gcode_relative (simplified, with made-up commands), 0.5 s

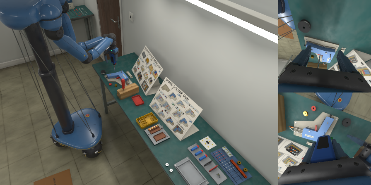R 448 153 215, 0 1 -100, -75 66 0, 46. L 422 261 133, 13 -37 -92, 94 33 0, 81. Base. Camera 403 -1487 1289, 13 72 -68, 99 -17 1

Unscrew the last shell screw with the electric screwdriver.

T1 G91 G1 X-41.8 Y-13.7 Z-11.7 A0.0 B0.0 C0.0 S36.2
